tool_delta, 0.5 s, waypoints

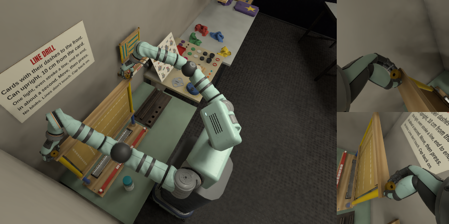R -162 856 791, -1 100 -2, -94 -1 -35, 21, tips 14 21 105, 20 54 105, 6 55 105. L -428 855 298, 0 100 0, 49 0 87, 22, tips 13 -21 104, 19 -56 105, 5 -57 105. Base. Camera 1481, 8 84 54, 100 -10 0

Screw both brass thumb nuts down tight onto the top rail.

R500501501501498607486t502520494i499491497m499490496 L499502502500500606485t500489498i499506499m500507499 B500500499
